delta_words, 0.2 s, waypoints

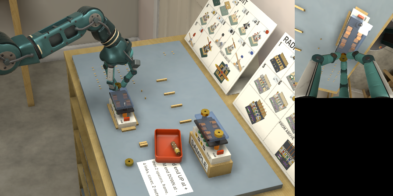R -78 800 1121, 0 100 0, -98 0 -20, 17, tips 0 -18 151, 14 8 151, -14 8 151. Base. Camera 1737, 1 61 80, 100 -2 0

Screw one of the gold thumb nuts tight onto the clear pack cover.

R right 1 down 1 cw 22 close 15t500517491i480489487m520488487 B500500500
